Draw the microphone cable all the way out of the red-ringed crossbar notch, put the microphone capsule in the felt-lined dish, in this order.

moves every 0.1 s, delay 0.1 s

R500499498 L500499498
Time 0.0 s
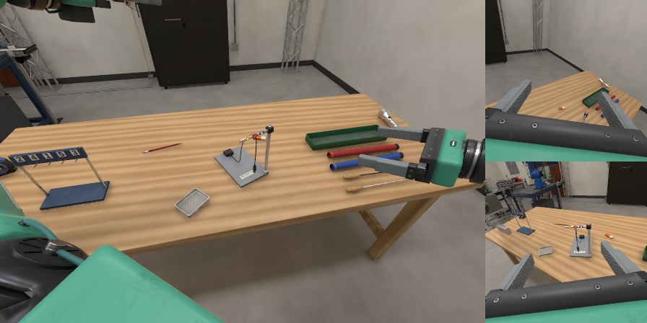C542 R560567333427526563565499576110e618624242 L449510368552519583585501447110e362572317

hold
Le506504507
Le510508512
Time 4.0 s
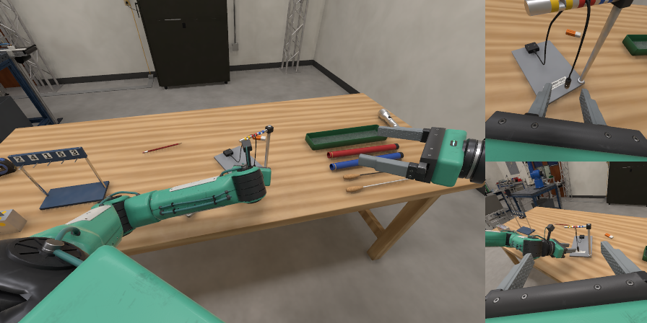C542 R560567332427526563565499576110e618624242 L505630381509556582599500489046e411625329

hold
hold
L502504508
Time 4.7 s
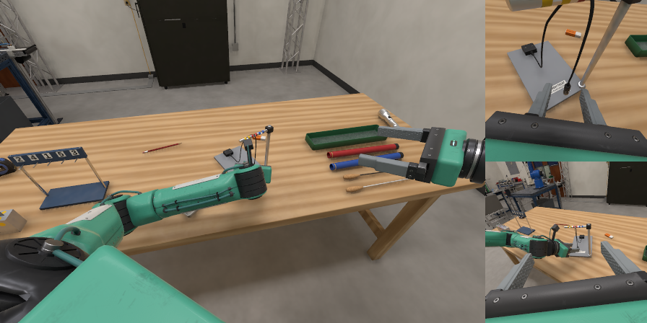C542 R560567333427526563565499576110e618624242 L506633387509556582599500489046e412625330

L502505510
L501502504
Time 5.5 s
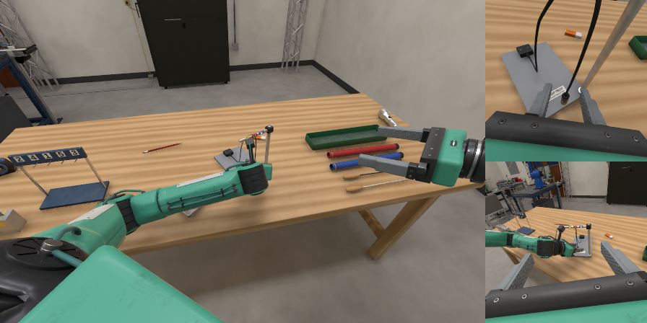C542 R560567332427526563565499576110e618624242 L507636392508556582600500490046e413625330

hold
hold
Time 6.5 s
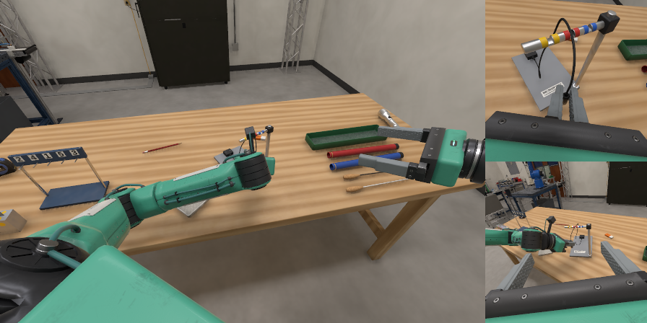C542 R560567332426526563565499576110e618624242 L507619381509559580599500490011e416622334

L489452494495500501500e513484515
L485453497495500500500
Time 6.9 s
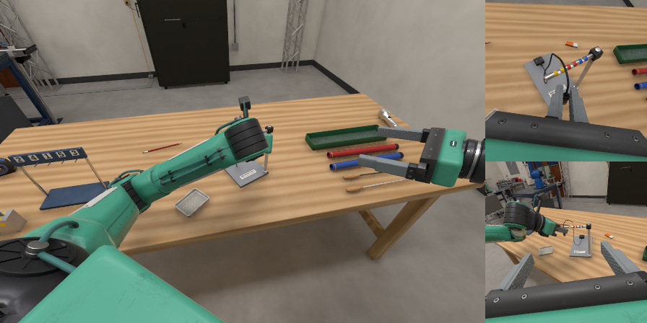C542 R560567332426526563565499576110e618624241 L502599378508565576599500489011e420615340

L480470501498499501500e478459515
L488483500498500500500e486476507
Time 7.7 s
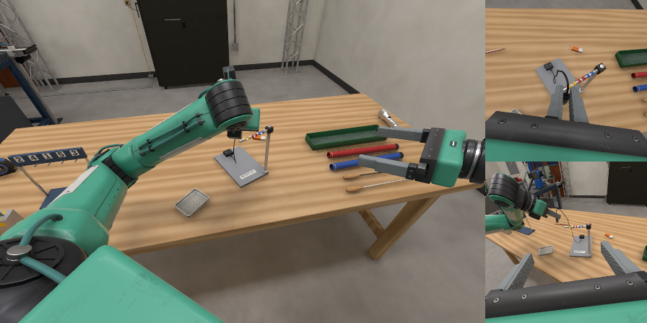C542 R560567332426526563565499576110e618624241 L494586378508568573599500490011e413599347

L467512488498497500500e453477489
L460517487497496500500e444471482
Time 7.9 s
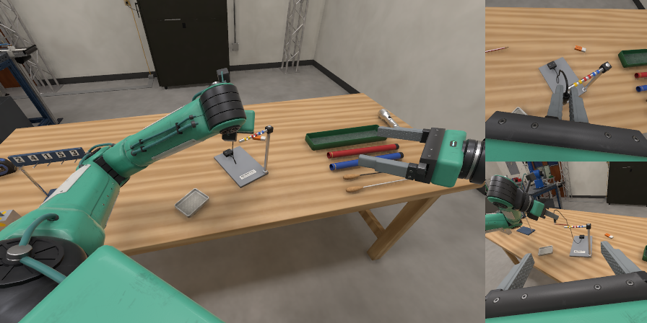C542 R560567332426526562565499576110e618624241 L489588377506569573600500491011e406597345

L459523488496496500500e447476476
L462529490494496500500
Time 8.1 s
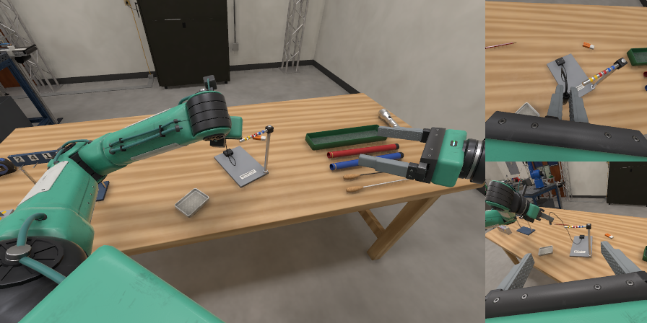C542 R560567332426526562565499576110e618624241 L481592374504570572600500494011e394590342

L468535495492495500500
L474540500490495500500
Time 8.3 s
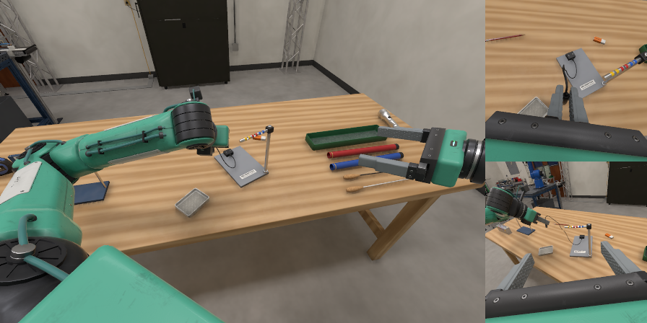C542 R560567332427526563565499576110e618624242 L473598372502573569600499497011e383586336

L478543502490496500500
L480544501489496500500
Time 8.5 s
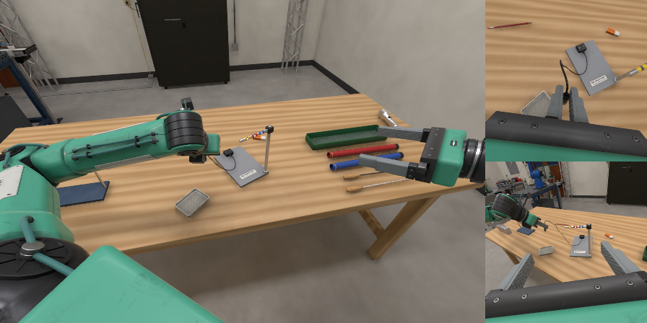C542 R560567333426526562565499576110e618624242 L467607372500578563600499501011e377585331

L482542498487495500500
L485539495485495499500
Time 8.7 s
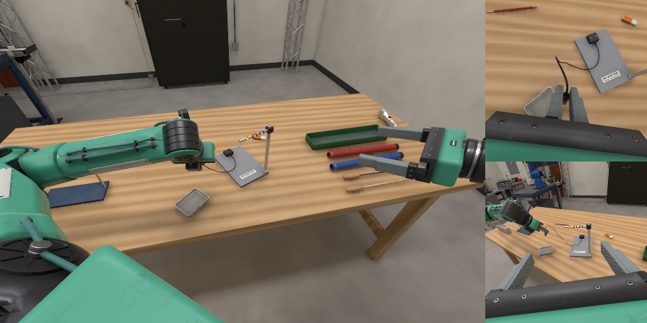C542 R560567333426526562565499576110e618624242 L462617373498583556600500504011e373584327

L488535492484496498500e495506492
L491531490484497498500e496506494
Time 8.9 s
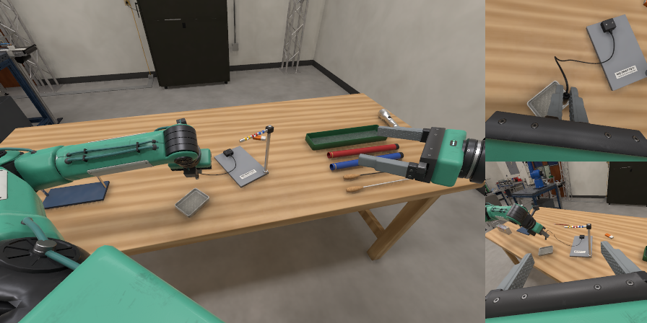C542 R560567333426526562565499576110e618624242 L459626372496588547600500508011e371584325

L493527488484497498500
L494524487484497498500
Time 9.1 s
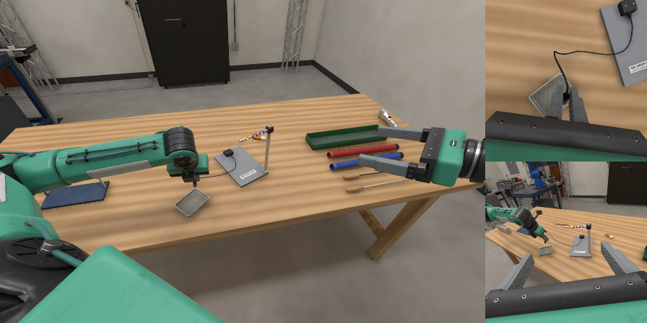C542 R560567333427526562565499576110e618624242 L456634370497594535599499511011e370585323

L496520488486498499500
L497516489488498499500
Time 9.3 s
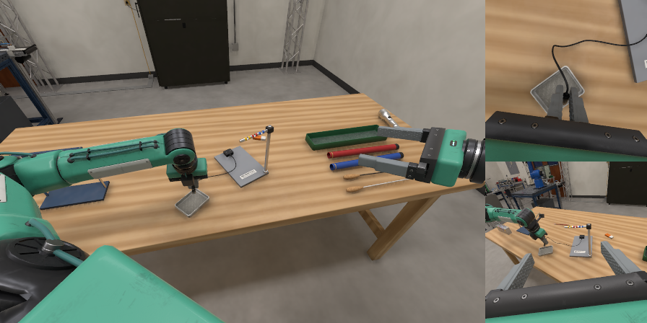C542 R560567333427526563565499576110e618624242 L455639368498597523599499513011e369585323

L497512491491498499500
L498509493493499499500
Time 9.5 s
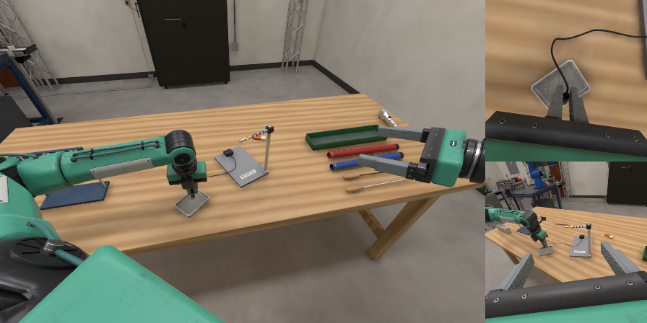C542 R560567333427526563565499576110e618624242 L454643366498599514599500515011e369586322

L499504496
hold
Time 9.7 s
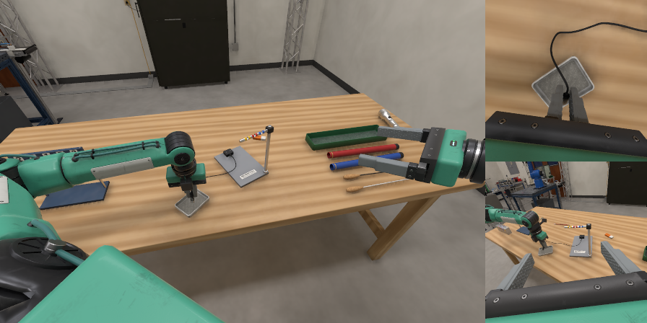C542 R560567333427526563565499576110e618624242 L454646364499600508599500516011e369586322

L500499499
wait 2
L500501499
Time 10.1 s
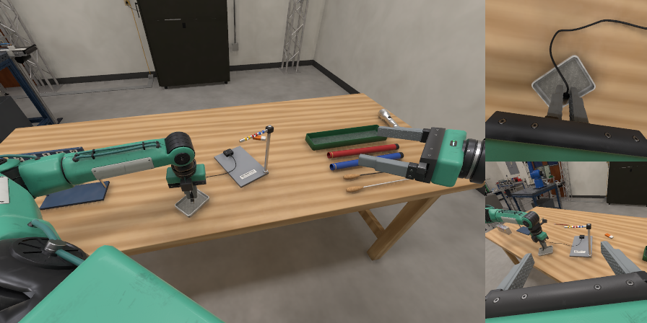C542 R560567333427526563565499576110e618624242 L454646364499600508599500516011e369586322

L499503500
L499504500
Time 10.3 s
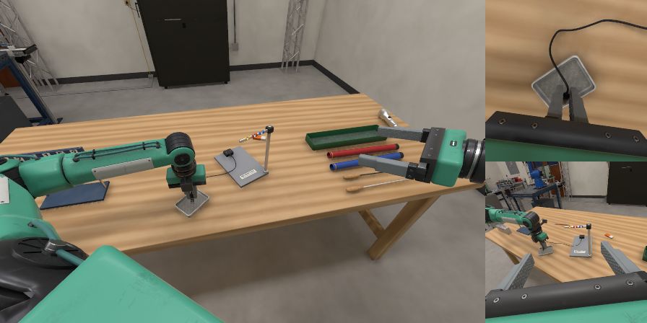C542 R560567333427526563565499576110e618624242 L454647364499600508599500516011e369587322

L499503500499499500500
L500503499
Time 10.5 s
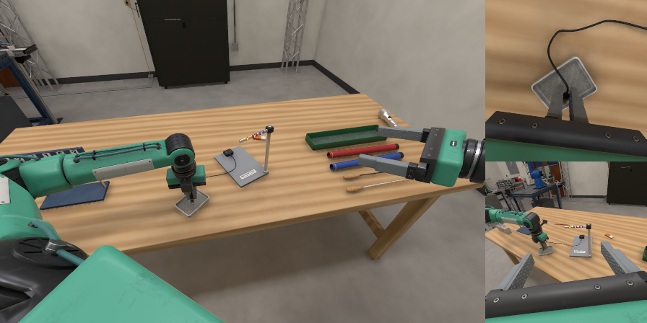C542 R560567333427526563565499576110e618624242 L453648365499600507599500516011e369587322

L500504499500500500500
L500504500
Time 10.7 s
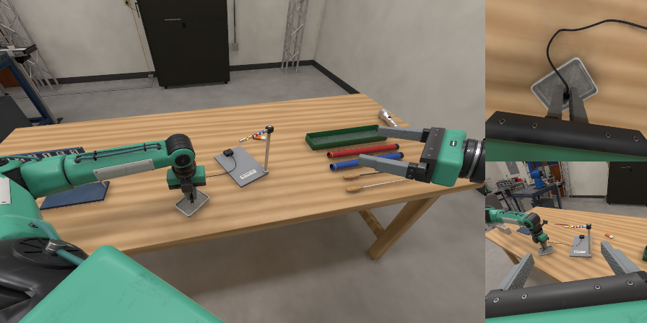C542 R560567333427526563565499576110e618624242 L453649365499600506599500516011e370587322

L500503500
L500503499
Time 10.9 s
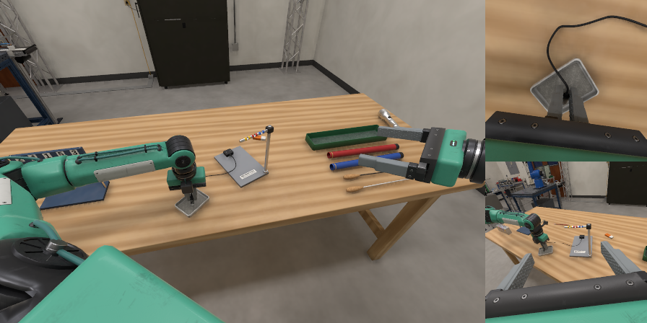C542 R560567333427526563565499576110e618624242 L453650365499600507599500516011e370588322

L500504499
L500504499
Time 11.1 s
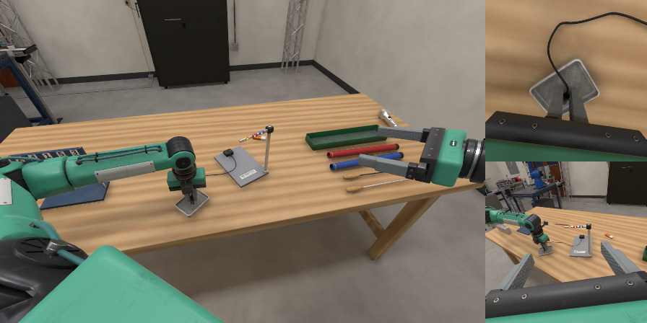C542 R560567333427526563565499576110e618624242 L453651365499600507599500516011e370588322

L500504499
L500504499
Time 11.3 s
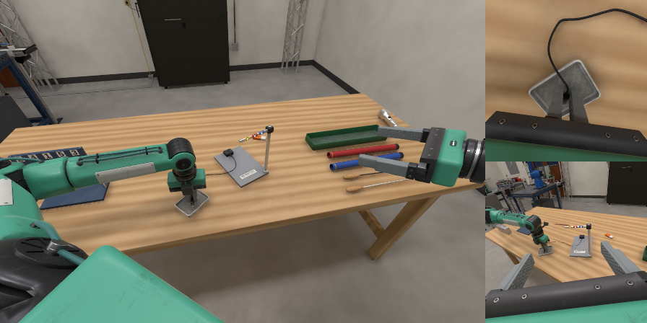C542 R560567333427526563565499576110e618624242 L453652365499600507599500516011e370588322

L500499499
hold
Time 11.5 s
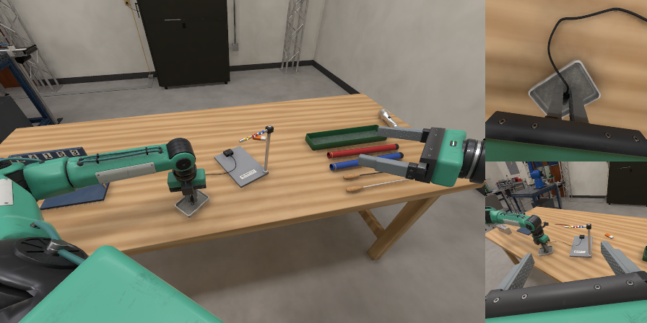C542 R560567333427526563565499576110e618624242 L453652366499600507599500516011e370588322

hold
hold
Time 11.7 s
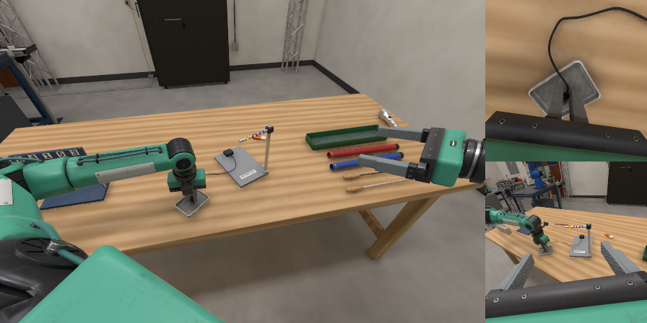C542 R560567333427526563565499576110e618624241 L453652365499600507599500516011e370588322

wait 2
L500498499500500500523
hold
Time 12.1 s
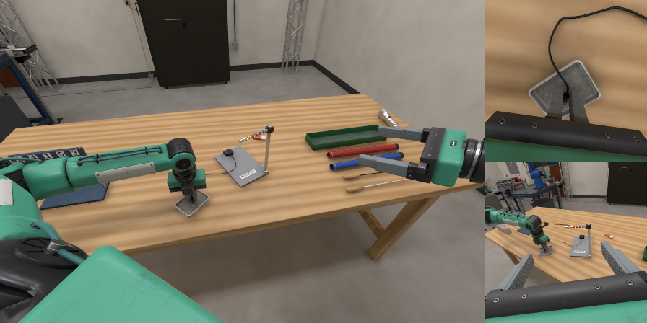C542 R560567333427526563565499576110e618624242 L453652365499600507599500516011e370588322

hold
hold
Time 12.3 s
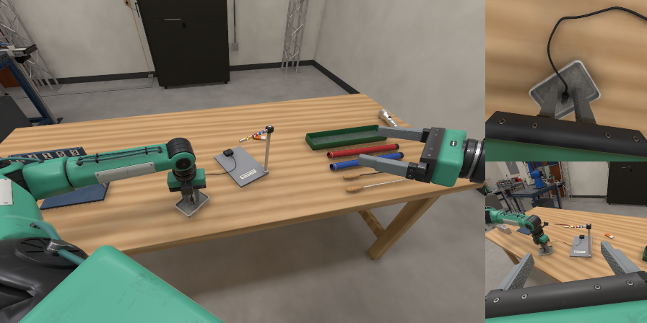C542 R560567333427526563565499576110e618624242 L453652365499600507599500516033e370588322

L500494498503500501500
L501486497507500501500
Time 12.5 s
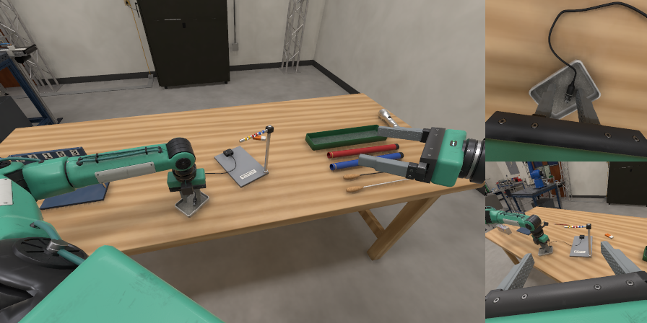C542 R560567333427526563565499576110e618624242 L453652365499600507599500516034e370588322

L501477496511500502500
L501470496515500503500
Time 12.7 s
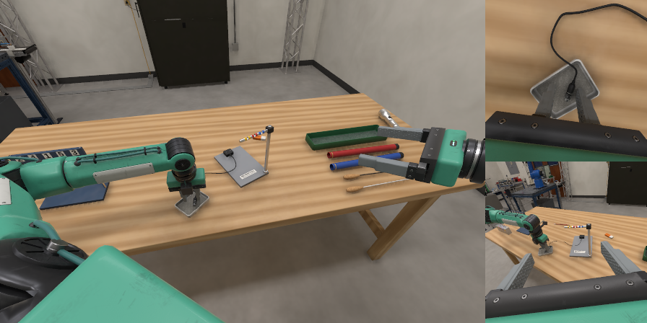C542 R560567333427526562565499576110e618624241 L453649365498599511599500516034e369587321

L501466496517500503500
L501466496518500503500
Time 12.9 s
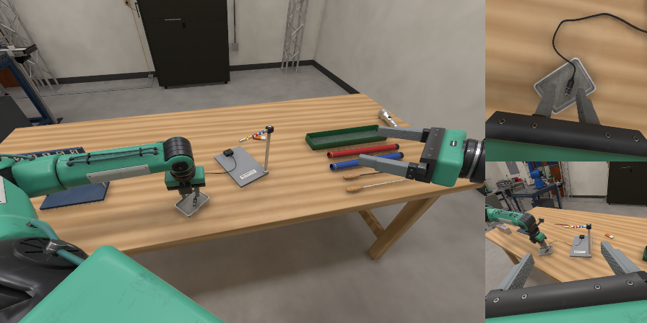C542 R560567333426526562565499576110e618624242 L453643364496597522599500516034e368584321

L501468495518500503500
L501468495518500503500
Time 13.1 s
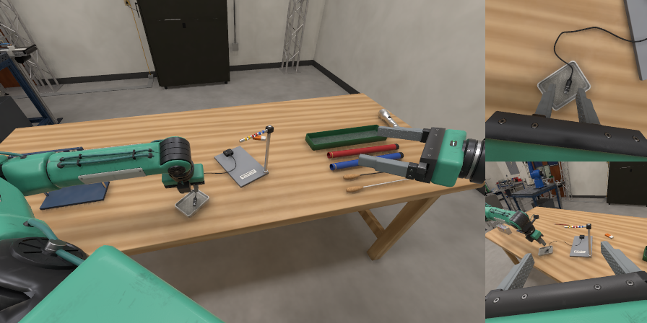C542 R560567333426526563565499576110e618624242 L453636363494593535599500516034e367582321

L500470496516500502500
L500475497513500502500
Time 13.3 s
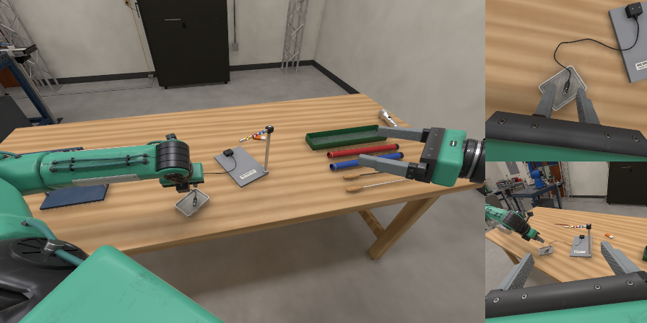C542 R560567333426526562565499576110e618624242 L453629362492587548599500516034e366581321

L501484497509500502500
L501493498
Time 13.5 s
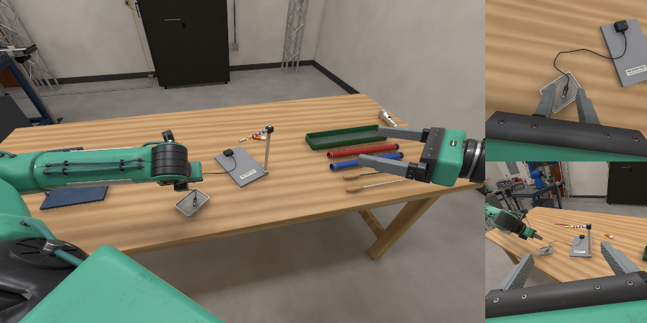C542 R560567333426526562565499576110e618624242 L453623362491582557599500516034e366580321

hold
hold
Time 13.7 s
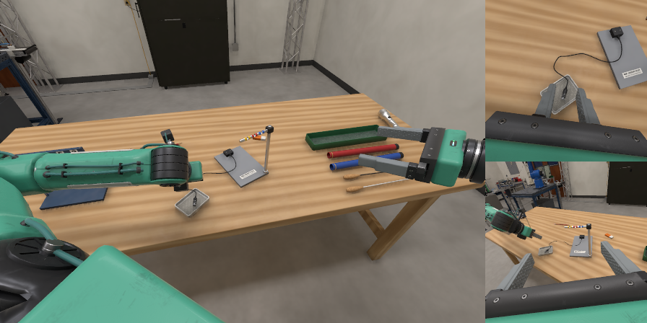C542 R560567333426526562565499576110e618624242 L453621362490580559599500516034e366580321

hold
hold
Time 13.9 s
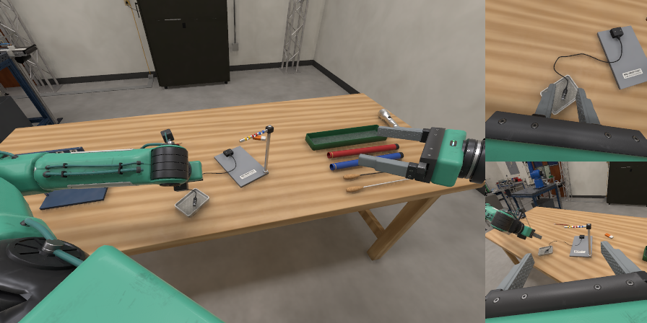C542 R560567333427526562565499576110e618624242 L453621362490580559599500516034e366580321

hold
hold
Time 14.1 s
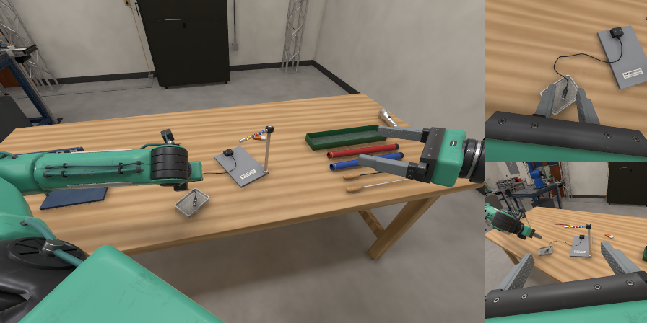C542 R560567333427526563565499576110e618624242 L453621362490580559599500516034e366580321

hold
hold
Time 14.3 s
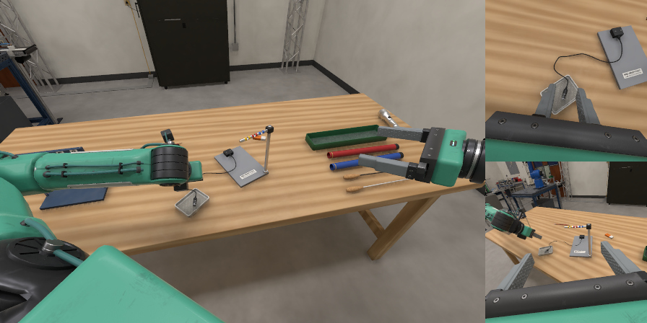C542 R560567333427526563565499576110e618624242 L453622362490580559599500516034e366580321

hold
